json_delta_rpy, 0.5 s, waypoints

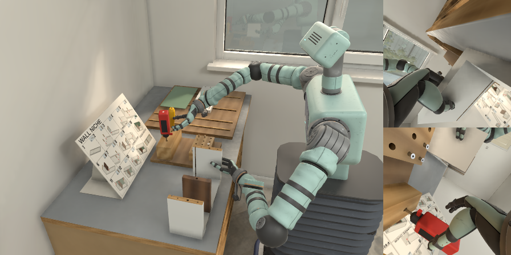R 641 -63 188, 91 25 -34, -27 96 -1, 75, tips 13 -5 105, 20 83 105, 6 83 105. L 439 63 97, 99 -4 14, 4 100 0, 14, tips 4 -22 104, 19 -48 106, 5 -48 106. Base. Camera 254 1094 912, 22 -82 -52, -97 -25 -2

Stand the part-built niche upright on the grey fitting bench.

{"right": {"position": {"x": -0.4, "y": 0.2, "z": 0.2}, "thumb": {"thumb_x": 0.1, "thumb_y": 0.0, "thumb_z": 0.0}, "index": {"index_x": -0.1, "index_y": 0.6, "index_z": 0.2}, "middle": {"middle_x": -0.1, "middle_y": 0.4, "middle_z": -0.1}}, "left": {"position": {"x": -0.3, "y": 0.2, "z": 0.2}, "rotation": {"roll": 0.1, "pitch": 0.0, "yaw": 0.1}, "grip": 0.41, "thumb": {"thumb_x": 5.6, "thumb_y": 9.7, "thumb_z": 0.0}, "index": {"index_x": 0.2, "index_y": -12.7, "index_z": -0.2}, "middle": {"middle_x": -0.1, "middle_y": -14.5, "middle_z": -1.1}}, "base": {"forward": -0.1, "left": 0.1, "turn_left": 0.0}}
